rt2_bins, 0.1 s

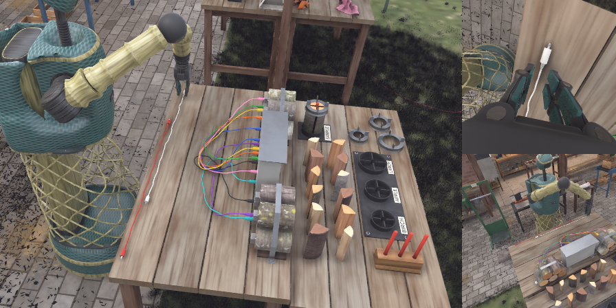R 480 329 45, 0 0 -100, 99 -10 0, 28. Base. Camera 710 -1628 1405, 2 74 -68, 100 2 5

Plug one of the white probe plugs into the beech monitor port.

0 129 128 124 128 128 128 209 128 128 128
